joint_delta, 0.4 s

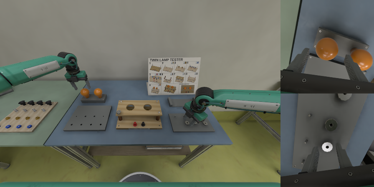R joints 109 62 -123 127 -93 72 -52, 448 -293 44, 0 0 -100, -91 -42 0, 38. L joints 102 53 -105 79 -82 86 -145, 668 419 129, -1 0 -100, 17 -99 0, 79. Torso joints 556. Base. Head 0 42. Camera 139 0 553, 74 0 -67, 0 -100 0

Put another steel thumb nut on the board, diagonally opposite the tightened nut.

R480495495495481485478500 B500500500 E499500
